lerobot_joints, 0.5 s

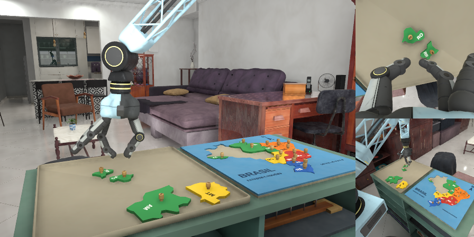R joints 11 57 32 86 -36 45 -22, 819 136 74, 3 4 -100, 56 83 5, 20, tips 0 -23 176, 30 125 157, 0 21 178, -30 124 157. Torso joints 536. Base. Camera 102 550 326, 73 -66 -19, -67 -74 -1
{"j1.pos": 10.9, "j2.pos": 57.3, "j3.pos": 31.9, "j4.pos": 85.8, "j5.pos": -35.6, "j6.pos": 44.8, "j7.pos": -22.4, "grip.pos": 13, "thumb_x.pos": 0.0, "thumb_y.pos": -22.7, "thumb_z.pos": 175.8, "index_x.pos": 30.3, "index_y.pos": 124.6, "index_z.pos": 157.1, "middle_x.pos": 0.0, "middle_y.pos": 20.9, "middle_z.pos": 178.1, "ring_x.pos": -30.3, "ring_y.pos": 124.3, "ring_z.pos": 156.9, "t1.pos": 536.4, "forward.pos": 0.0, "left.pos": 0.0, "turn_left.pos": 0.0}

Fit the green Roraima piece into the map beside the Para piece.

{"j1.pos": 5.1, "j2.pos": 59.9, "j3.pos": 30.2, "j4.pos": 80.4, "j5.pos": -33.8, "j6.pos": 46.1, "j7.pos": -14.9, "grip.pos": 13, "thumb_x.pos": 0.0, "thumb_y.pos": -22.6, "thumb_z.pos": 175.9, "index_x.pos": 30.3, "index_y.pos": 124.0, "index_z.pos": 157.6, "middle_x.pos": 0.0, "middle_y.pos": 21.4, "middle_z.pos": 178.1, "ring_x.pos": -30.3, "ring_y.pos": 123.7, "ring_z.pos": 157.5, "t1.pos": 535.7, "forward.pos": 0.0, "left.pos": 0.0, "turn_left.pos": 0.0}
